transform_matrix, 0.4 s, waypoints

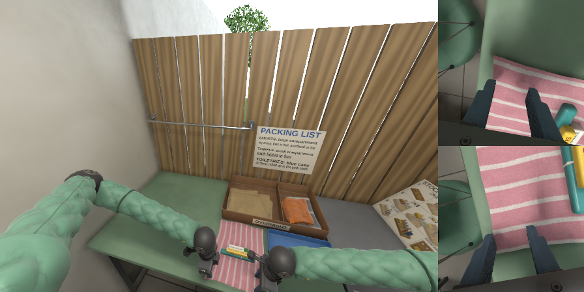R 461 -62 43, 0 28 -96, 100 0 0, 39. L 461 139 42, 0 -11 -99, 100 0 0, 39. Base. Camera 152 23 821, 86 22 -46, 25 -97 0
right matrix: -0.001 1.000 -0.003 0.461 0.961 0.002 0.276 -0.062 0.276 -0.003 -0.961 0.043; gripper: 0.039
left matrix: 0.002 1.000 0.002 0.461 0.994 -0.002 -0.105 0.139 -0.105 0.002 -0.994 0.042; gripper: 0.039
base: 0.000 0.000 0.000

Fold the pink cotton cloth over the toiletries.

right matrix: 0.006 1.000 0.005 0.457 0.961 -0.007 0.278 -0.062 0.278 0.004 -0.961 0.015
left matrix: 0.001 1.000 0.002 0.462 0.994 -0.001 -0.105 0.137 -0.105 0.002 -0.994 0.015
